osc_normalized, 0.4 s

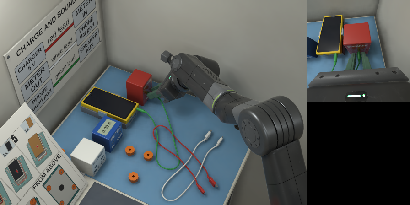R 618 -517 46, 68 -11 -72, -16 -99 0, 17. Camera 321 405 1089, 20 -63 -75, -95 -31 0

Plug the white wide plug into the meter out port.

[-0.101, 0.030, 0.134, -0.016, 0.010, -0.083, 0.69]
